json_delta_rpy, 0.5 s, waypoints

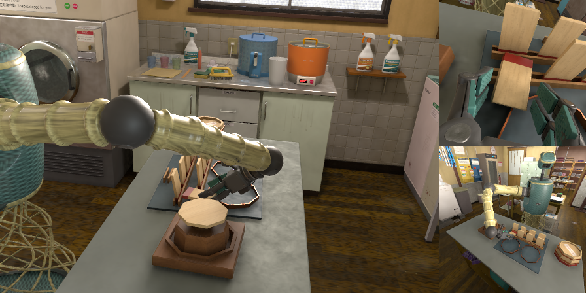R 719 -285 47, -63 42 -65, 56 83 0, 71. Camera 428 -1408 724, 25 88 -40, 97 -25 4

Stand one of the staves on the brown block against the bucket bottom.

{"arm": {"position": {"x": 0.0, "y": 0.1, "z": 0.0}, "rotation": {"roll": 0.5, "pitch": 0.1, "yaw": 0.0}, "grip": 0.27}}
